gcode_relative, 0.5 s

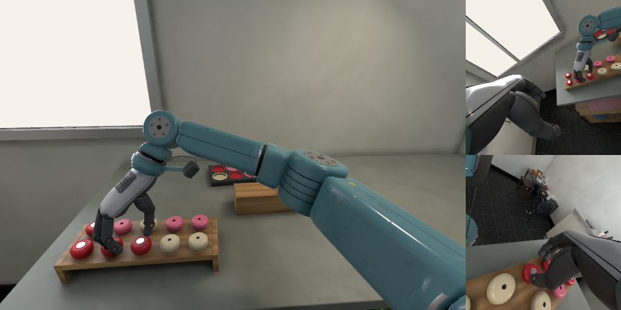R 590 -68 89, 0 0 -100, -11 99 0, 42, tips 15 18 124, 24 75 125, 7 76 125. L 423 115 327, 0 0 -100, -100 0 0, 66, tips 15 -7 124, 21 -87 126, 4 -87 125. Base. Head -34 24. Camera 207 -51 416, 76 -50 -41, -55 -83 0

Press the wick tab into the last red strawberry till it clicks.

T1 G91 G1 X-1.2 Y15.1 Z-14.3 A0.0 B0.0 C0.0 S45.1
